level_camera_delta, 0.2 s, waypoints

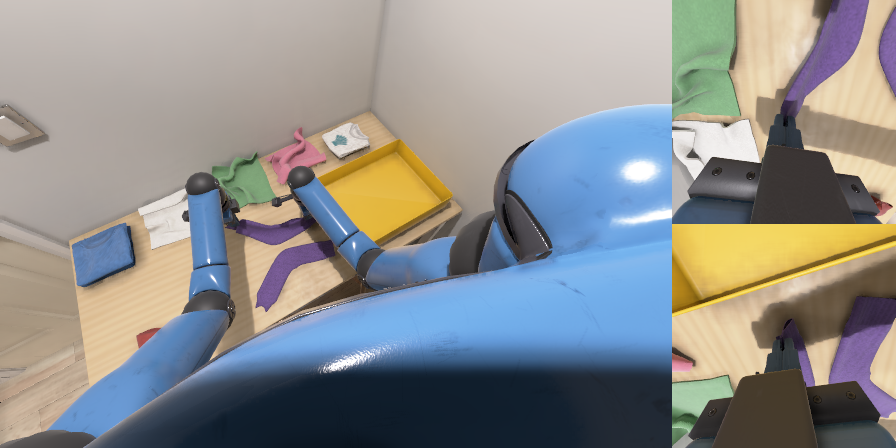R -100 801 437, -2 100 5, 43 5 -90, 4. L -343 767 390, -1 100 6, 30 6 -95, 4. Base. Camera 851, 0 89 45, 100 0 0

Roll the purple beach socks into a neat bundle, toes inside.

R504486493503500502502 L507474486503497501501 B500500500
